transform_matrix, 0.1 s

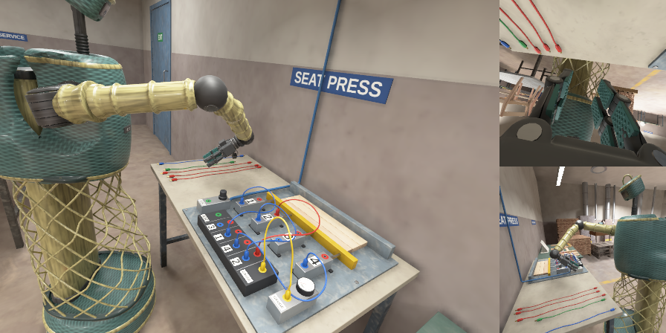R 546 131 171, -78 -18 -60, 21 -98 1, 42. Base. Camera 688 -1067 649, 6 92 -38, 99 -1 12
matrix: 0.583 0.214 -0.784 0.546 0.123 -0.977 -0.176 0.131 -0.803 0.006 -0.596 0.171; gripper: 0.042
base: 0.000 0.000 0.000

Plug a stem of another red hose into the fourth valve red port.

matrix: 0.459 0.333 -0.823 0.508 0.157 -0.943 -0.293 0.158 -0.874 0.005 -0.486 0.150
